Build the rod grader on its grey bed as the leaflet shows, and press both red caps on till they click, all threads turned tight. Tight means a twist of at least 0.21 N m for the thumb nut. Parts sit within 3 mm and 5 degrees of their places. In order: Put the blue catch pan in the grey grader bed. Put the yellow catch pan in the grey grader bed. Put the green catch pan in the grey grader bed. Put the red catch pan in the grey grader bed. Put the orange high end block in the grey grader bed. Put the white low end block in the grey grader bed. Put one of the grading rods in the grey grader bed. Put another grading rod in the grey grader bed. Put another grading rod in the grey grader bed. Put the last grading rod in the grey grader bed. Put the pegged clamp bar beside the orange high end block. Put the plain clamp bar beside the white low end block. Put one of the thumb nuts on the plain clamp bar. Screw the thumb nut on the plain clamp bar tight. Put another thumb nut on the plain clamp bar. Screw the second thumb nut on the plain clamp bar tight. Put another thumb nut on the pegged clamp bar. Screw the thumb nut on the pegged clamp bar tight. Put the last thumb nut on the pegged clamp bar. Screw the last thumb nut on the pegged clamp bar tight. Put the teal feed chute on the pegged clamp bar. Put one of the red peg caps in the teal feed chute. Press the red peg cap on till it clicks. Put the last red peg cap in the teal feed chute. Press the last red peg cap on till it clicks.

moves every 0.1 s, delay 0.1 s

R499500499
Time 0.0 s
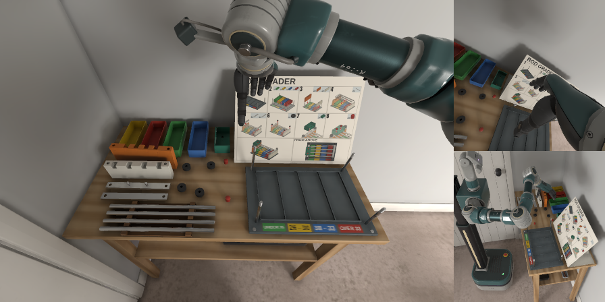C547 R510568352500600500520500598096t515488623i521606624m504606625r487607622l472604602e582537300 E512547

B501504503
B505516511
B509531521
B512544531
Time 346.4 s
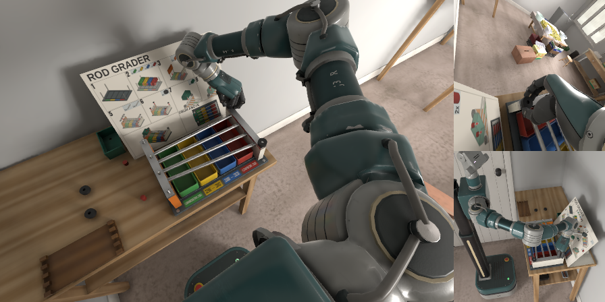C559 R502633382499600500597501475021t513530624i524566625m506565625r491540558l479540552e539554345 E468559

R501498501500554500500
R501498501501554500500r500501499l500501499
R501499501501554500500
R502499500500554500500
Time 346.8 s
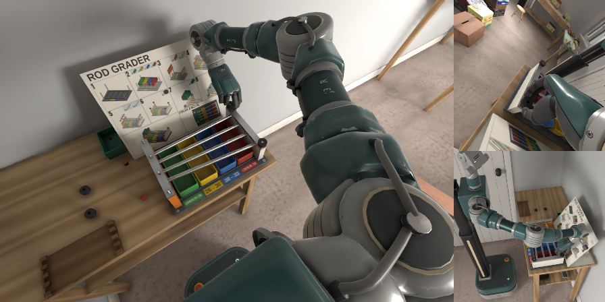C559 R502633383500600500550500413021t513530624i524566625m506566625r490541557l478542551e537560345 E468559

R502498500500554500500t504517495m500490496r500502499
R502499500501554500500
R502499499501555501500e547498491
R502498498500555501500
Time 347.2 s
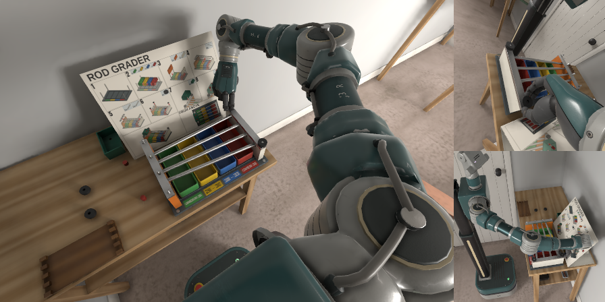C559 R502633383501600501473501404021t515530624i524567625m506566625r490543556l478542551e549563343 E468559

R501498498500554501500
R501499498500554501500
R501498497501554501500
R500498497500551500500
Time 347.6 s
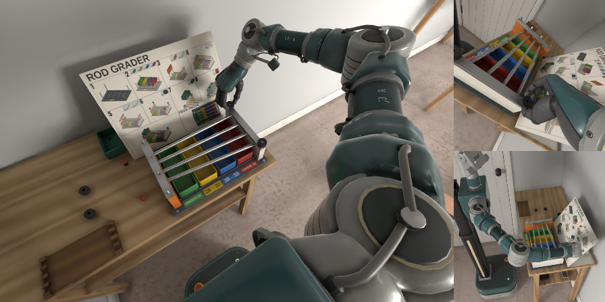C559 R502633383501600500412501452021t515530624i524567625m506565625r490543556l478542551e570561336 E468559

R499498497500544501500t502513496i499491498m500493498
Rt501505499i500497499m500498499
R499498498501499501500t501500500i500501500m500501500
R500499499500474500500t501499500i500502500m500501500
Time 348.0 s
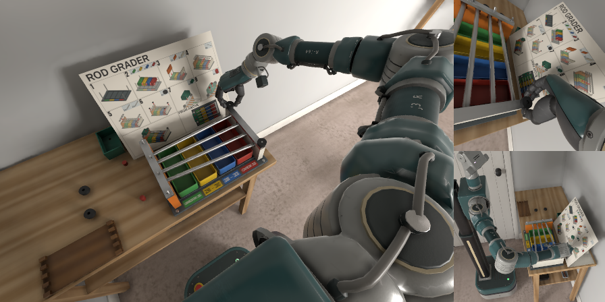C559 R502632383500600501400500507022t515529624i524567625m506566625r490543556l478542551e581558329 E468559

R500499499500456500500t500499500i500502500m500502500e468506520
R499499499500447500500t500498500i500502500m500502500
R499499500500445500500t500496500i500504500m500504500
R500500499500445500500m500504500
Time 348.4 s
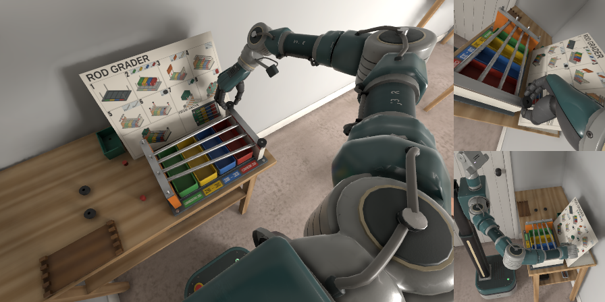C559 R502633383500600501411501454026t516527624i524570625m506568625r490543556l478542551e571560336 E468559

R500499499500444499500t500496500i500501500m500502500r500499502l500499501
R499499499500444499500i500499500r500496504l501497503
R499499499501444499500t499498500r500499505l500499504
R499499498501445499500r500497505l500499503e460496506
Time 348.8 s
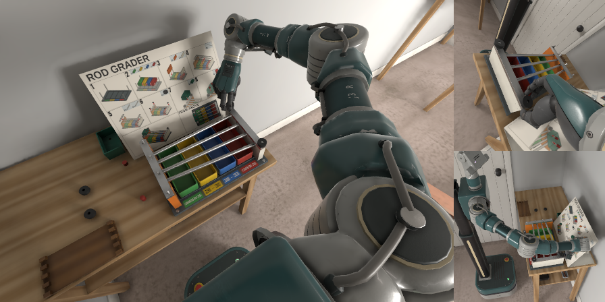C559 R502633383499600500474500404033t516523624i524572625m506571625r490542557l478541552e548563343 E468559

R500499498501445498500r500500506l500499506
R500499499501444498500
R500499499501444499500m500501500
R500500498501444499500r500500502
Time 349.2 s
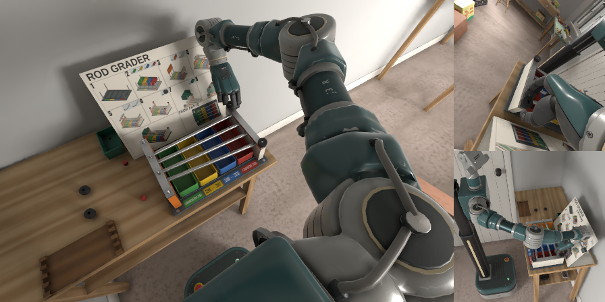C559 R502632383499600500553501415034t515522624i524571625m506571625r490540564l478539558e537560345 E468559

R500500498501445500500
R500500497500445500500
R500499497500445500500e517481498
R500499497501445500500
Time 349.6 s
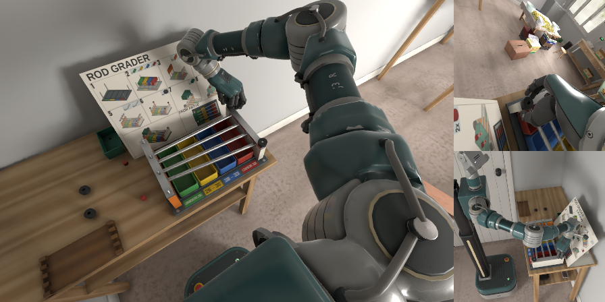C559 R502632383499600500598501483034t515522624i524571625m506572625r490540566l478539559e541554345 E468559

R500499497501446500500t500502500i500498500m500498500
R500500496500457499500t500508500i500492500m500492500
R500499497500471500500t500506500i500494500m500494500
R499499498500485500500t501506499i499497499m500498499r500500499
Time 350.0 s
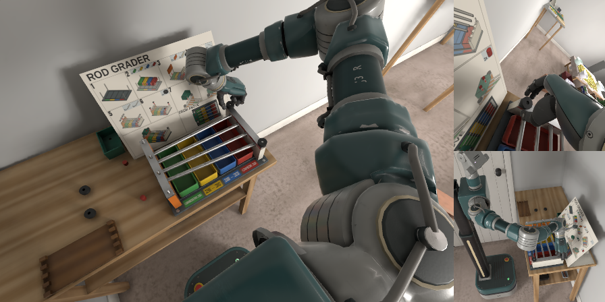C559 R502632382500600500583500556030t515524624i524569625m506569625r490540566l478539559e551548343 E468559

Rt501512497i499495498m500496498r500500497l501501498
Rt501519494i498491497m500493497l501501497
Rr500500497
R500499499501502500500t501518494i499489497m500492497r500500497l501500498
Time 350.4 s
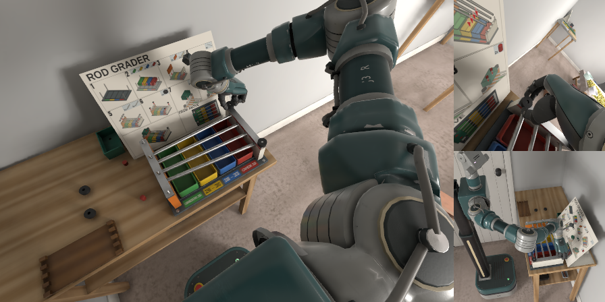C559 R502632382500600500575500566022t515529624i524567625m506566624r490540564l479539558e554548342 E468559

R500499500501520500500t501511497i499492498m500495498r500500497l501500498
R499499501500541500500t502511497r500500497l500500498
R499499501500552500500t503514496m499495498r500500497l500500498
R499499501500554500500t504517495i499492498m499493498l500500498
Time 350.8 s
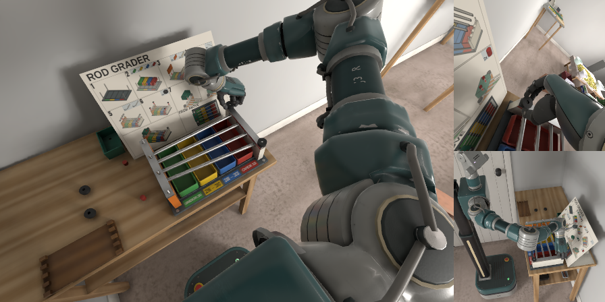C559 R502633382500600500595500532022t513529624i523566625m506566624r490540560l479540555e545551344 E468559

R500499501500554500500t504518495i499491498m500492498r500501497l500501498e476514503
R500499501500554500500l500501498
R500498501500554500500m500492497
R501499501500554500500t505518495r499501499l500501499
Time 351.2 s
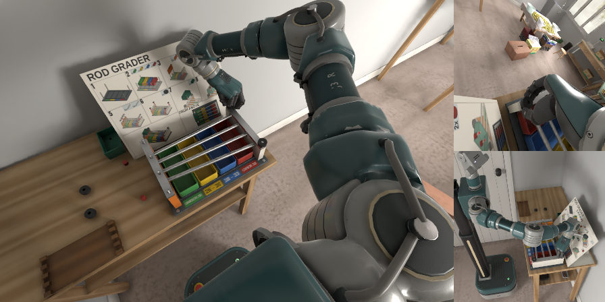C559 R502633383500600500589500454022t513530624i524566625m506566625r490541557l479541552e537557345 E468559

R501499501501554500500
R501498500501554500500
R502499500500554500500t505517495i499489497m500491497r500501499l500501499
R502499500500554501500e523505498
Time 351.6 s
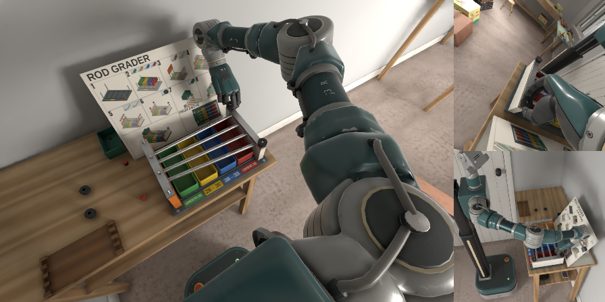C559 R502633383500600501539500408022t514530624i524567626m506567625r490542557l478541551e538562345 E468559

R502499499501554501500
R502498499501554500500
R502499499500554500500
R501499498500555501500
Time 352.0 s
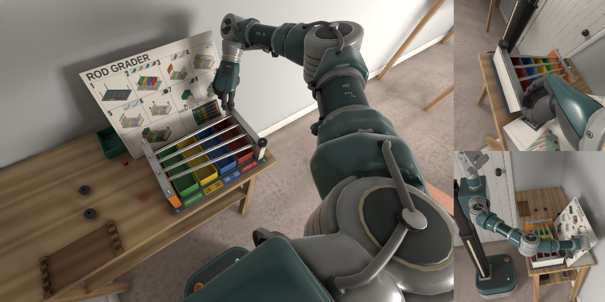C559 R502632383501600501453501412021t515530624i525567626m506566625r490542556l478542551e557562341 E468559

R501498498501555501500
R501499497501554501500e548492479
R500499497500552501500
R500498497500549501500t503516495i498490497r500501500
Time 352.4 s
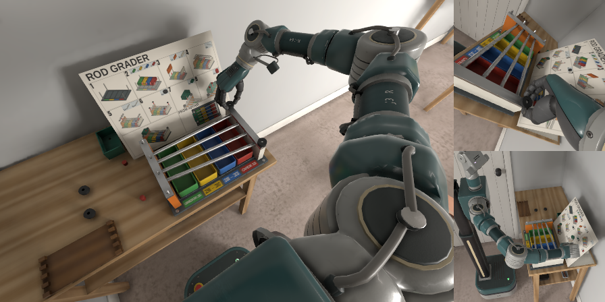C559 R502632383501600501404501472021t515530624i525566625m506566625r490542556l478542551e577559332 E468559

R499498497500532501500t501508498i499495499m500496499
R499498497500508501500t500500499i500501500m500501500r500499500
R499499498500483500500t500499500r500499500
R500499499501462500500t501499500i500502500m500502500
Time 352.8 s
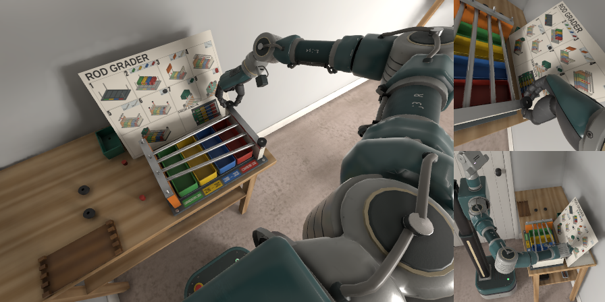C559 R502632383500600500400500504024t515528624i524567626m506567625r490542556l478542551e580558330 E468559

R499499500501450500500t500498500i500502500m500502500
R499499500500446500500t500497500i500503500m500503500
R500499499500445500500t500496500i500504500m500504500
R500499499500444499500t500496500i500502500m500502500r500499502l500498502e442503520
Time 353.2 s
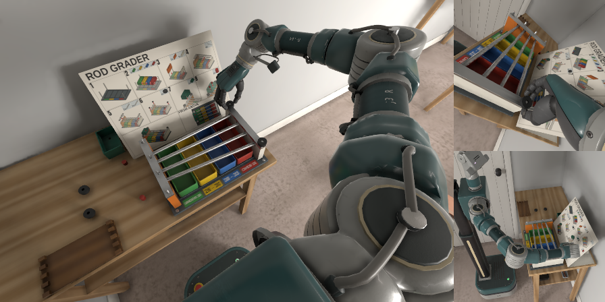C559 R502632383500600501417501444028t515526624i524570626m506569625r490542556l478542551e568561337 E468559

R499499499500444499500m500501500r500499503l500499503
R498499499500444499500i499499500r500499507l501498506
R500500499501444499500r500499506l501498505
R500499499501445499500l500499502
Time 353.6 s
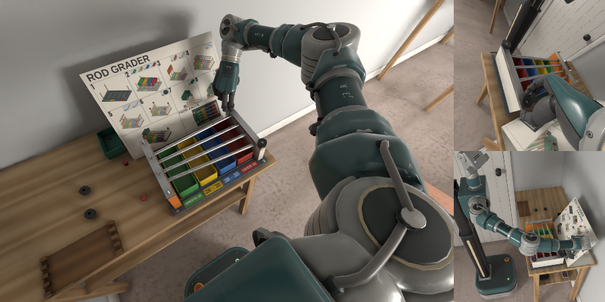C559 R502633383499600500486500401034t515523624i524572626m506571625r490541559l478541554e546563343 E468559

R500499499501445498500r500500502l500500502
R499499498501444498500r500500502
R499499498501444499500r500500502l501499502e495484501
R500500498501444500500r500500502l500500502
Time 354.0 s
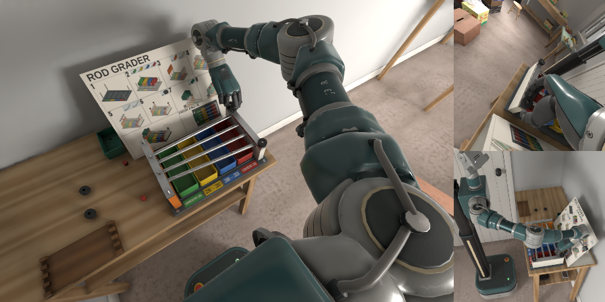C559 R502633382499600500571501430034t515523624i524572626m506571625r490540564l478539558e537558345 E468559

R501499498501445500500l500500502
R500499497501445500500l500500501
R500499497500445499500
R500499497500445499500
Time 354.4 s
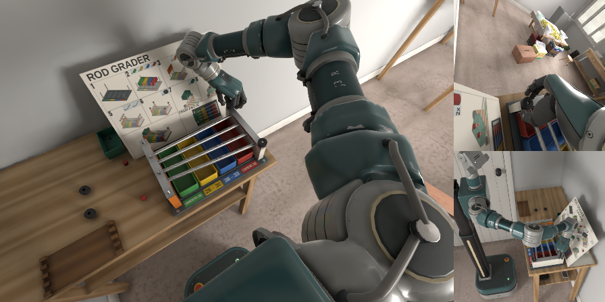C559 R502633382499600501600501495034t515523624i524572626m506571625r490540566l478539560e542553344 E468559

R500499497501452500500t500505500i500493499m500495500
R500499497501465500500t500510500i500489499m500489500
R500500497500480500500t500503500i500498500m500499500
R499500498500492500500t501508498i499497499m500498498r500500498l501500498
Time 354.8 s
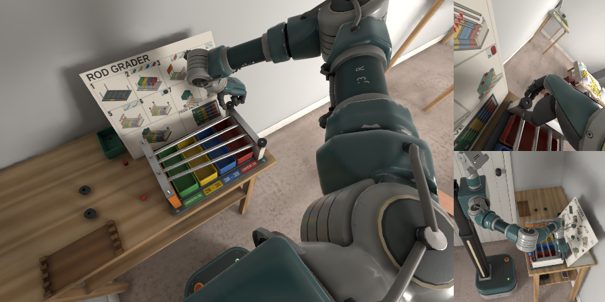C559 R502632382500600501580500561025t515526624i524567625m506567625r490540566l478539560e553549343 E468559

Rt501515496i499493498m500496497r500500497
Rt501517495i499490497m500493497l501501497
R500499499t501517495i499489497m500492498r500500497
R500499500500512501500t501514496r500500497l501500497
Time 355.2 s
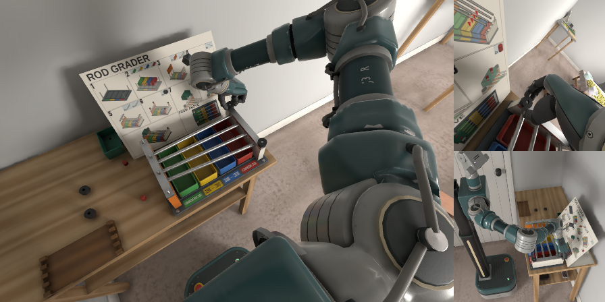C559 R502633382500600501575500566022t515529624i524567625m506566624r490540564l479539557e554548342 E468559

R500499501500533501500t501511497i499492498m500494499r500500497l500500498e476505506
R499499501500548500500r500500497l500500498
R499499501500553499500t503515496i499493498r500500497l500500498
R499499501500554500500t504517495i499492498m499493497l500501498
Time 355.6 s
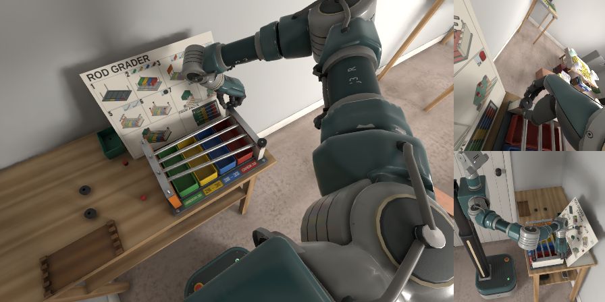C559 R502633382499600501595501530022t513528624i524565625m506565625r490540560l479540555e547550344 E468559

R499499501500554500500t505519495i499491498m499492497r500501498l500501498
R500499501500554500500
R500499501500554500500m500491497r499501499l500501499
R501499501500554500500t505517495i498490497r499501499l500501499
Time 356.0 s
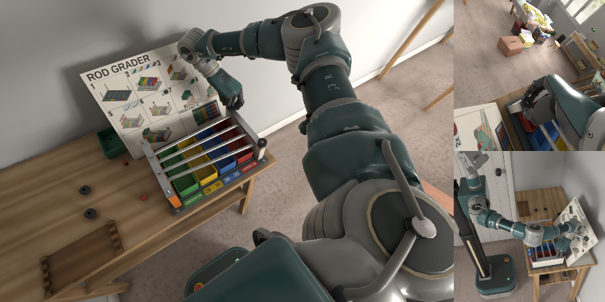C559 R502633383500600500588500453022t513529624i524565625m506566625r491541558l479541552e538557345 E468559

R501499500501554500500
R501499500501554500500
R501499500501554500500t505517495m500490496r500501499e519504498
R501499500500554501500
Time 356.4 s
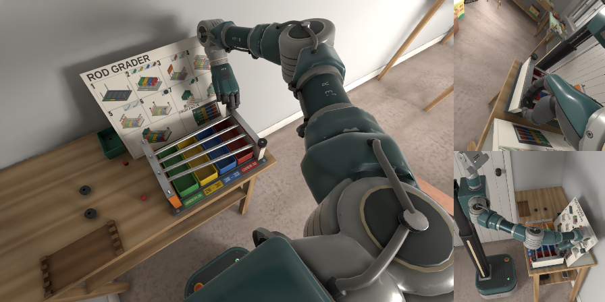C559 R502633383501600500518500402022t514529624i524566626m506566625r490542557l478542551e541563344 E468559

R502499500501554501500
R502499499501554501500
R502499499500554501500
R501499498500554501500
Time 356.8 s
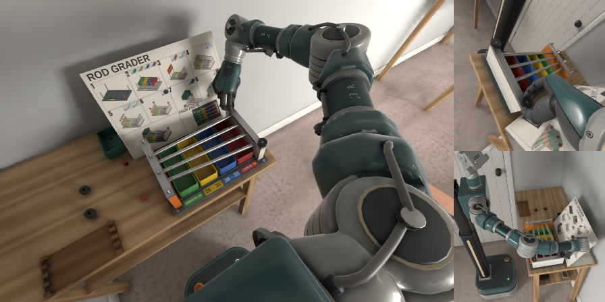C559 R502633383501600501451501413022t516529624i524566626m506566625r490542556l478542551e555563342 E468559

R501499498500554500500
R501499497501553500500
R500499497501550501500
R499499497501541502500t501511497i499492498m500495498e528489483
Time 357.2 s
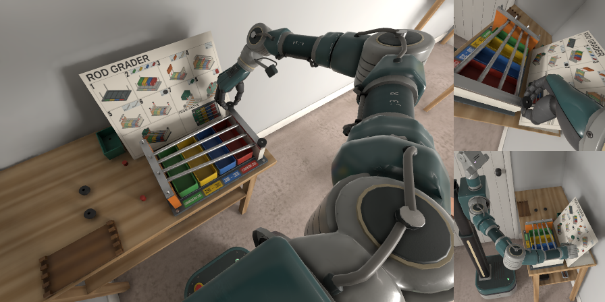C559 R502633383501600500403501474022t516529624i524566625m506565625r490542556l478542551e575560333 E468559

R499499497500518501500t500503500i500498500m500499500
R499499498500493500500t500499500i500501500m500501500
R500499499500470500500t501499500i500502500m500501500
R500499499500454500500t500499500i500502500m500502500
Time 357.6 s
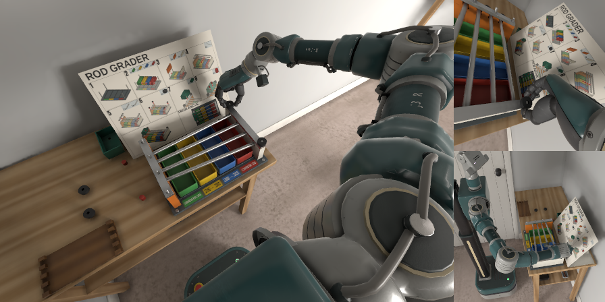C559 R502632383500600500400500503024t516528625i524567626m506566625r490542556l478542551e581557330 E468559

R500499499500446500500t500498500i500502500m500503500
R499499499500444500500t500496500i500503500m500504500
R499499499500444500500i500503500m500504500
R499499500500445499500t500497500i500502500m500502500r500499502l500499502
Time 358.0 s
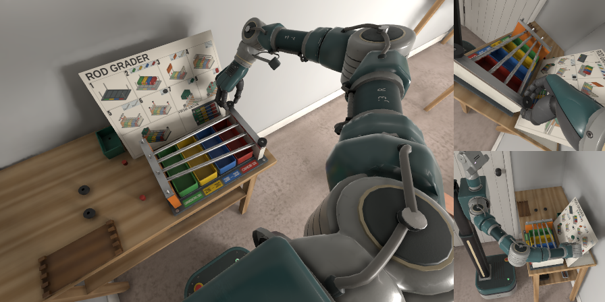C559 R502632383500600500425500434029t516526624i524570626m506569625r490542556l478542551e564561339 E468559

R500499499501445499500t499498500r500498506l500499503
R499499499501444499500i500499500l501497504
R499499499501444499500l501499505e460496505
R499499499501444499500r500500502l500500503
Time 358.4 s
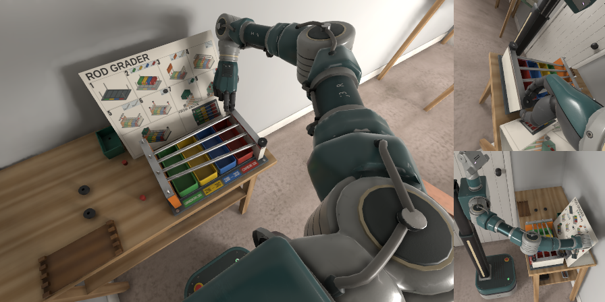C559 R502632383499600500498500400034t516523624i524572626m506571625r490540561l478540554e544562344 E468559

R500499498501444499500r500500502l500500503
R500499498501445499500r500500502
R500499498501445499500r500500502e500486501
R500499498501444499500r500500502l501500501
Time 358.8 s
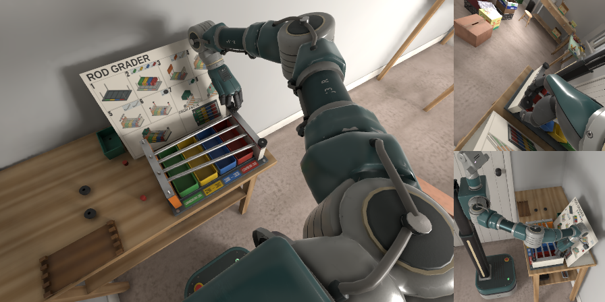C559 R502633383499600500579501439034t515522624i524571626m506571625r490540564l478539558e538557345 E468559

R500499498501445500500r500500502
R500500497500445500500l500500501
R500500497500445500500
R500499497501448500500t500504500i500495499m500497500e526486495
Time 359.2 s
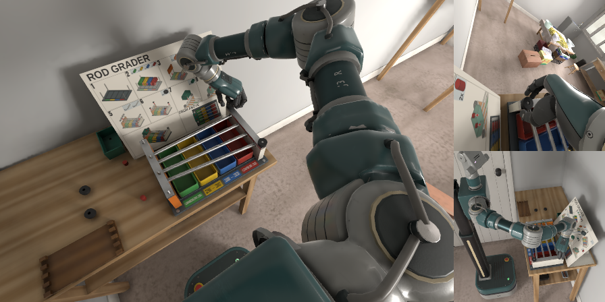C559 R502633382499600500598501518034t515522624i524571626m506571625r490540566l479539559e547551344 E468559

R500499497501460500500t500509500i500493499m500492500
R500499497500474500500t500510500i500494500m500489500
R499499498500487500500t500505500i500496500m500495500
Rt499504498i499498499m500500499
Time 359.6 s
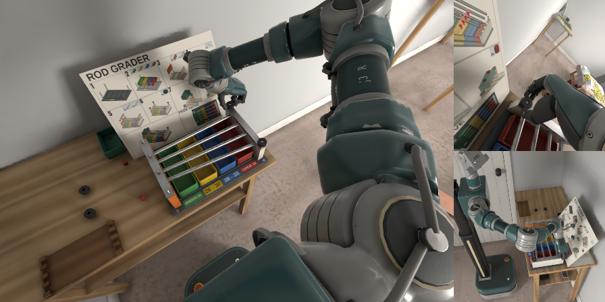C559 R502633382499600500577500564024t516527625i524566625m506566626r490540566l478539560e553548342 E468559

Rt499511496i499495498m500497497r500500498l501500498
Rt500516495i499493498m500494497r500500497
R500499499500505500500t501518495i499491498m500491497l501500497
R500499499500524500500t501523492i498488497m499489496r500500497l501500497
